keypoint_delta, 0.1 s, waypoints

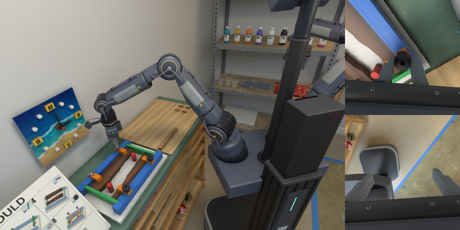R 628 455 1048, 0 100 0, 98 0 20, 110. L -315 629 718, 0 100 0, -35 0 94, 29. Base. Camera 1591, -4 56 83, 100 7 0

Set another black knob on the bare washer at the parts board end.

R501500500 L500505500510500473490500527 B500500500
